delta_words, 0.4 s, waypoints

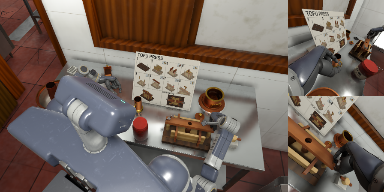R 361 1025 581, 0 100 0, 6 0 100, 8, tips 2 29 123, 18 61 126, 7 44 74, -10 40 66, -21 39 59. L -175 977 791, 49 65 -58, -76 0 -65, 5, tips 15 -32 125, 16 -61 125, 6 -44 74, -10 -40 66, -22 -39 60. Base. Camera 1179, -1 79 61, 100 2 0

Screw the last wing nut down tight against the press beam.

R right 3 down 1 near 1 ccw 31 close 8t534514497i494501499m500500500r500500499l500500500 L right 2t500500500i499500500m500500500r500500500l500500500 B500500500
